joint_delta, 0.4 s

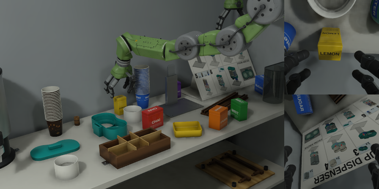R joints 7 46 55 13 62 -150 -7, 654 -265 323, 0 0 -100, 46 89 0, 126, tips 18 -74 147, 18 74 147, -18 74 147, -18 -74 147. L joints 19 42 23 27 32 -87 -84, 726 389 113, 35 0 -94, -2 100 -1, 74, tips 19 45 146, 18 -45 147, -18 -45 146, -18 45 146. Torso joints 700. Base. Camera -715 1246 718, 77 -53 -35, -58 -82 -4

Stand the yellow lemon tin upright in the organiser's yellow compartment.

L498496498502496505496499t500498500i500502500m500502500r500498500 B500500500
